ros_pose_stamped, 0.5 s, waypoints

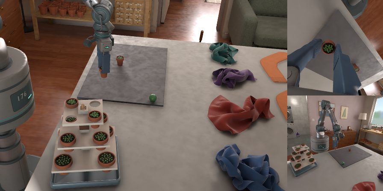R 480 147 987, -5 5 -100, -63 78 7, 38. Base. Camera 960 -966 1679, -21 79 -57, 96 29 5
pose: {position: {x: 0.4797, y: 0.1469, z: 0.9872}, orientation: {x: 0.333, y: -0.942, z: -0.034, w: 0.014}}
gripper: {position: 0.0376}
base: {forward: 0.0000, left: 0.0000, turn_left: 0.000}

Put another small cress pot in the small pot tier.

pose: {position: {x: 0.5340, y: -0.0282, z: 1.0721}, orientation: {x: 0.455, y: -0.890, z: -0.030, w: 0.021}}
gripper: {position: 0.0267}
